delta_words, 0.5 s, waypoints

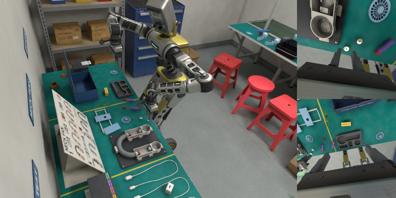R -155 720 1201, 0 100 0, -44 0 90, 110. L 75 936 928, 0 100 0, -44 0 90, 32. Base. Camera 983, 5 65 76, 100 -8 0

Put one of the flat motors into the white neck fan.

R right 0 L right 1 down 29 tipaway 0 B500500500
